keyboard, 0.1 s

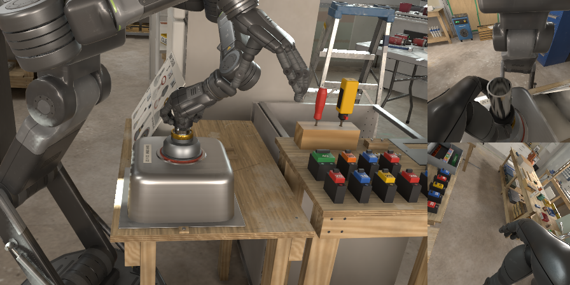R 113 220 755, 0 100 0, 95 0 -30, 96, tips 15 -12 123, 21 106 124, 4 106 125, -13 107 122, -28 104 102. L -49 397 1025, -10 85 52, 98 0 19, 46, tips 15 -15 124, 24 -76 125, 7 -77 125, -10 -43 56, -22 -41 51. Base. Camera 623, 3 41 91, 100 -7 0

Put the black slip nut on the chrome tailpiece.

L> r1 w1 q1 index 1 -1 0 middle 0 -2 0
